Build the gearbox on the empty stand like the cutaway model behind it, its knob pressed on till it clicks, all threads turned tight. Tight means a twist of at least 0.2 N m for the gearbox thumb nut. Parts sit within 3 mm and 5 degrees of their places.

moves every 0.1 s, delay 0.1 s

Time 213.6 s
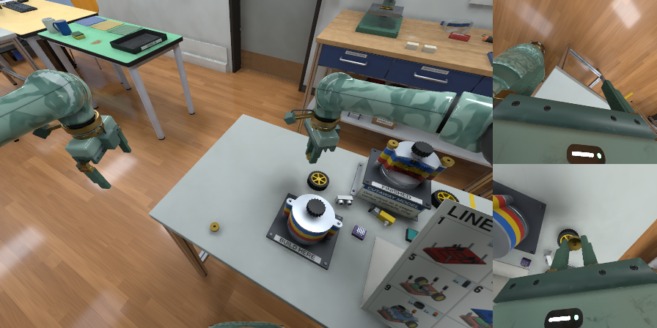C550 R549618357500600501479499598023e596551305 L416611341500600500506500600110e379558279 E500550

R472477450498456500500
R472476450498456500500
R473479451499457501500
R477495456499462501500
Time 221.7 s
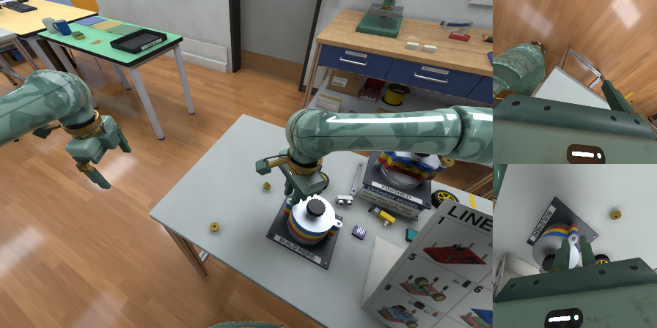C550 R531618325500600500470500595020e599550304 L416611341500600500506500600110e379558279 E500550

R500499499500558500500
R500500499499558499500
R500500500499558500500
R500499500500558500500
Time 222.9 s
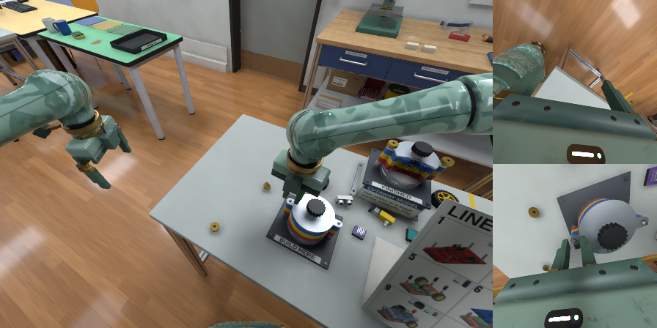C550 R531618325500600501577501437020e595535306 L416611341500600500506500600110e379558279 E500550

hold
R500500500500502500500
R500499499
hold
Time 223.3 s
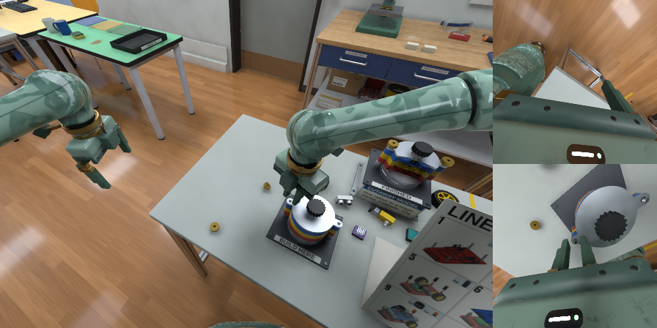C550 R530618325500600500563501422020e594534306 L416611341500600500506500600110e379558279 E500550

hold
R501500500
R501500500500496500512
R500500499500476500500
R500500499500455500500
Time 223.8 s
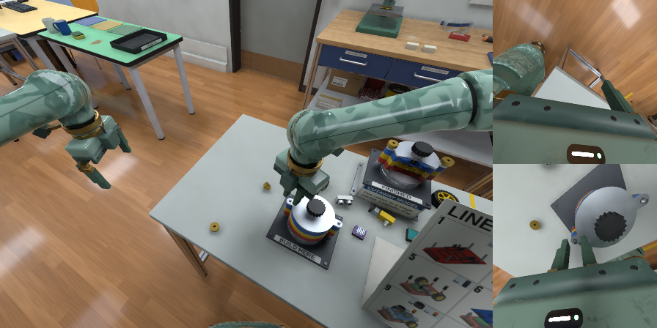C550 R531618325500600500565501424032e595534306 L416611341500600500506500600110e379558279 E500550

R500500500500444500500
R500500500500441500500
R500500500500441501500
R500499500500442501500
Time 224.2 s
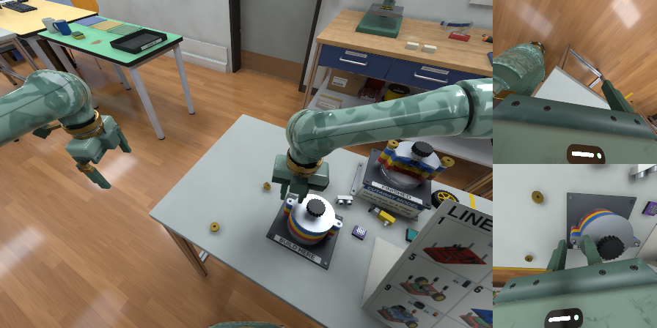C550 R531618325500600500599500488032e596538306 L416611341500600500506500600110e379558279 E500550

R500499499501442500500
R500500499501442500500
R500500500500442500500
R500500500500442500500
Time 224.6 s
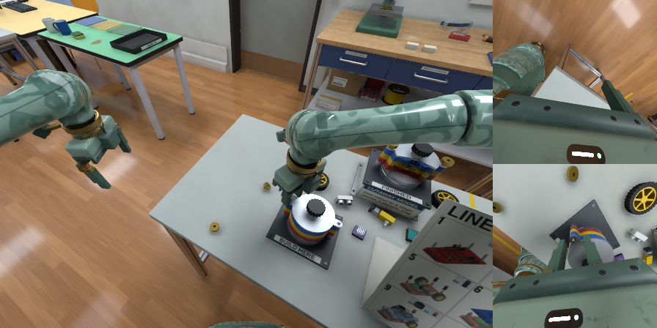C550 R531618325500600501574500567032e598543305 L416611341500600500506500600110e379558279 E500550

R500499499500441501500
R500499499500442501500
R500500500500442500500
R500500500501442500500
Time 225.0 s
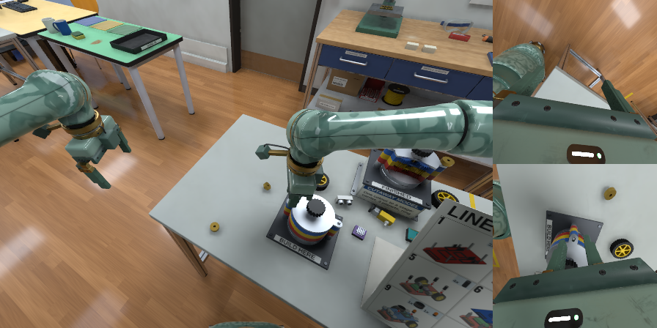C550 R531618325499600500498500600032e599548304 L416611341500600500506500600110e379558279 E500550

R500500499501441501500
R500499499500442501500
R500499500501442500500
R500500500501442500500
